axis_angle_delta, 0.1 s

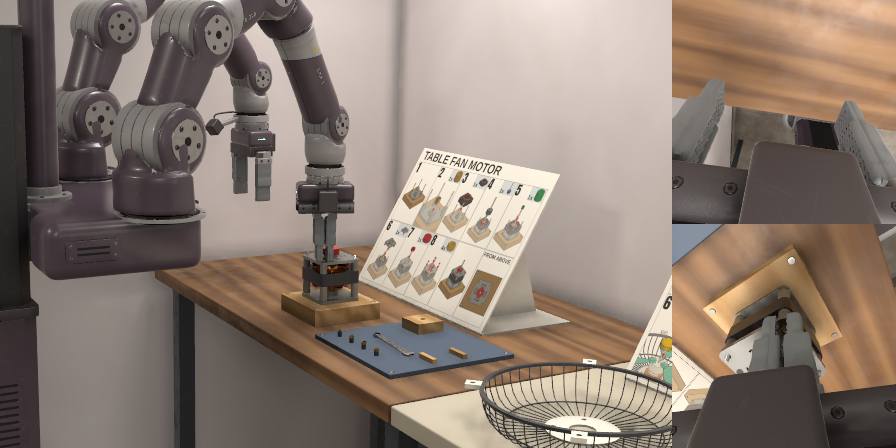R 412 -32 112, 0 -1 -100, -93 36 0, 7. L 422 291 173, 0 0 -100, 0 -100 0, 94. Base. Camera -441 -1586 493, 48 86 -18, 87 -49 2

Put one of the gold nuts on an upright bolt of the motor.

right position: 0.0 0.0 -0.1; rotation: 0.00 0.00 1.00 30.5; gripper: 2.2
left position: 0.0 0.0 0.0
base: 0.0 0.0 0.0
